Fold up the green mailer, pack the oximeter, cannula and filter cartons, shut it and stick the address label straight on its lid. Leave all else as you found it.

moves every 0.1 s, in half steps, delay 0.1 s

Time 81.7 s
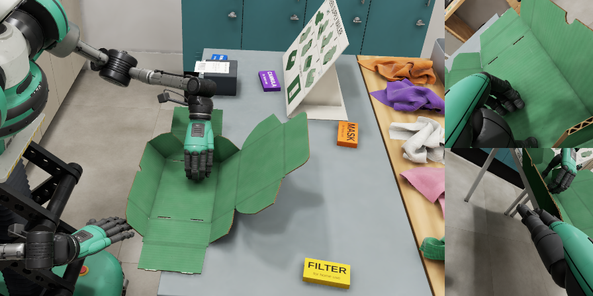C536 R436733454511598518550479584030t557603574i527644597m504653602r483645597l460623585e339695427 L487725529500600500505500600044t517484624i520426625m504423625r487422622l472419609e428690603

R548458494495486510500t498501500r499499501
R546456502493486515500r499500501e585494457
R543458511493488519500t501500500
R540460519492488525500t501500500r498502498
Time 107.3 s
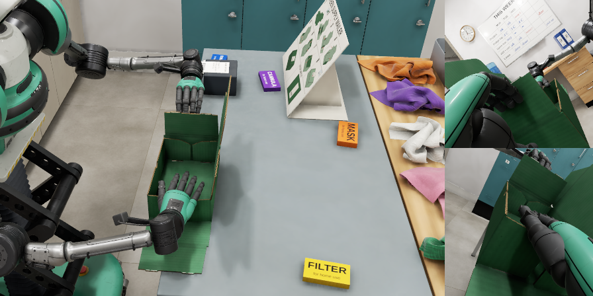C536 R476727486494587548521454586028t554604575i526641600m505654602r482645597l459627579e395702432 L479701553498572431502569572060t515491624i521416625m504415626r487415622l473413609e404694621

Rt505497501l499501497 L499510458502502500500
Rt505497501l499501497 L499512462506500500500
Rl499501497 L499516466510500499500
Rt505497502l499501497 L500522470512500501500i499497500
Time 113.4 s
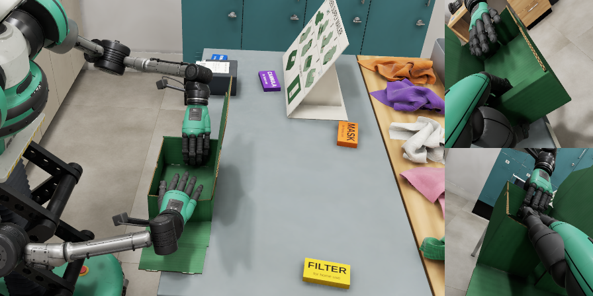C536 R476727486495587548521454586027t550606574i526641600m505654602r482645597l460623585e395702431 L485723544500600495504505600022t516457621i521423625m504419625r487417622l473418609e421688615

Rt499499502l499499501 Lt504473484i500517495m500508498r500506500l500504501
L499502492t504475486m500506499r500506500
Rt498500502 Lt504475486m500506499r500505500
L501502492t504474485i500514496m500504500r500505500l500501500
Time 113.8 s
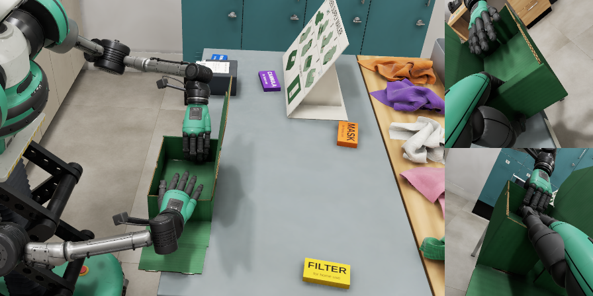C536 R476727486495587548521454586027t550605574i526641600m505654602r482645597l460623585e395702432 L485724545500600496504504600004t516450618i521432624m504430622r488425621l473420609e421688616

Rt499499502 L501502492t504473484i500515496m500505500r500505499
Rt501498502 L501502492m500505499r500505499
Lt504473483i499517495m500506498r500504499l500501500
hold
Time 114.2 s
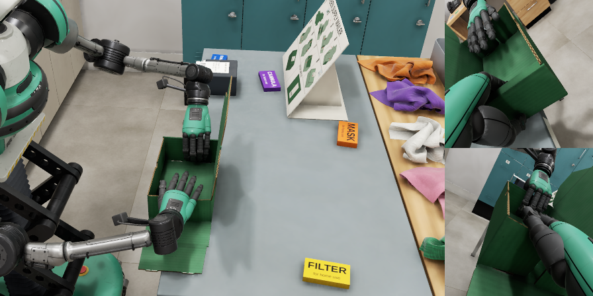C536 R476727486495587548521454586027t550606574i527642600m505654602r482645597l460623585e395702432 L485724545500600496504504600003t516450620i521432624m504430624r487429621l473421609e421688616

Rt502497503l501500500
Rt502498503 Ll500501500
Lt503474485i500516495
Rt501498502 L503500492497500488500t502481490i500511497m501503499r500502500
Rt499499502l499499501 L506498494494500474500t501488495i500507498m500501500r500501500
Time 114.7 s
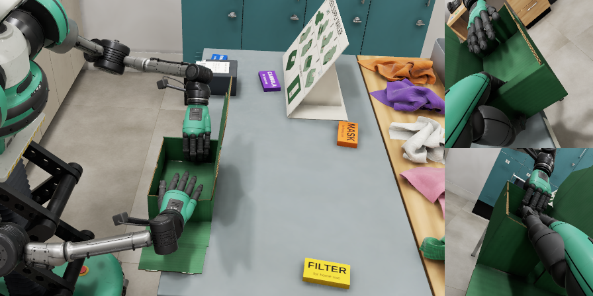C536 R476727486494587548521454586027t552605574i527642599m505654602r482645597l461623584e395702431 L485724545500600496504504600003t516450620i521432624m504431623r487430621l473422609e421688616

Rl499499502 L506498496493500466500t500494498i500504499m501500500
L506496498493500466500t500497499i500502500m500499500
L508496499493500464500t499499500i500501500r500501500
Rl500498503 L510498501493500464500t499497500m500501500e464496529
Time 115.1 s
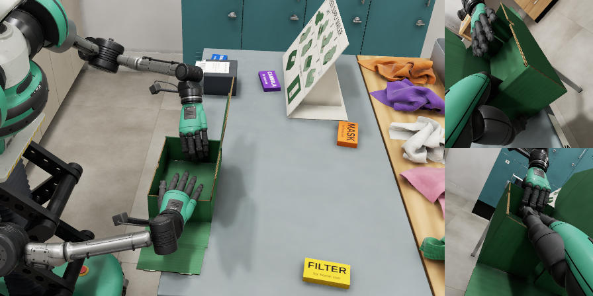C536 R476727486495587548521454586027t550605574i527642599m505654602r482645597l460624584e395702431 L486723545521598492506507600006t516451621i521431625m505429624r487429621l473422609e415688620

Rl500497504 L510498503495500464500t499498500
L508498503495500464500t500499500
Rl500497503 L510498505493500464500t500498499i499503499m500503499
Rl500500499 L511498507493500466500t500499500
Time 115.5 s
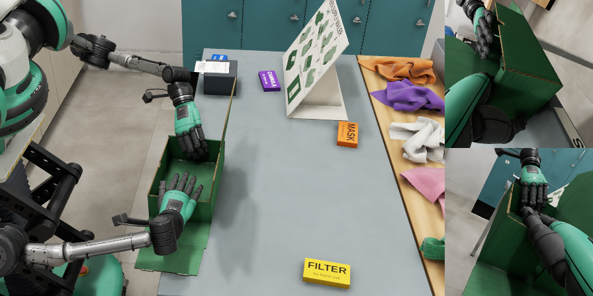C536 R476727485495587548521453586027t550605574i527642599m505654602r482645597l460622587e395702431 L488722545545589488509509599007t515451622i521430625m505428624r487427622l473422609e407688625

Ri500502497 L509498507496500476500
Rt501499501l499502496 L506500506i500503500
hold
Rl499502496
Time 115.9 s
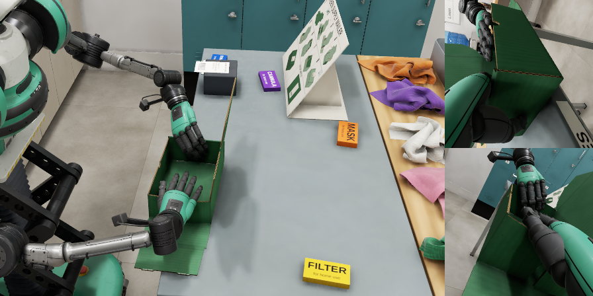C536 R476727485496587548520453586027t550605575i526641600m505654602r482645597l461621588e395702431 L490722545559580485511510599007t515451622i521430625m505428624r487427622l473422609e402688628

hold
R502500500500500500500l500501496
R500496500500500504500
R496494502l500498500 Lr501502499
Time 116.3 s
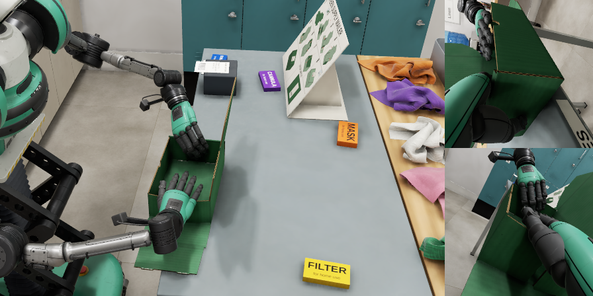C536 R476727485496588548520454586027t550605575i526641600m505654602r482645597l460622586e395702431 L490722545559580485511510599007t515452623i521431625m505429624r487428622l473422609e402688628

R492480499500502504500l500501500 Lt501497499i500501500
R489462493500504500500l500501500
R485458481500506498500t503500499l500501500
R479464467498510496500t504500499 L500502500r499500500
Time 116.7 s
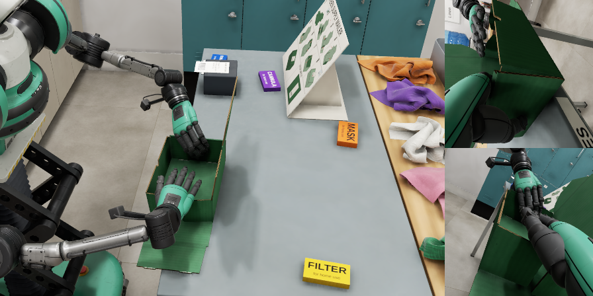C536 R475721484495588548522454586028t551605575i526641600m505654602r482645597l460623585e394702430 L490721546559580485511510599007t515452623i521431625m504429624r488428621l473422609e402688628

R472468448498516494500t504500499
R461472431497522492500
R454472421497526490500t502499500 Lr500501500
R452472417497526488500
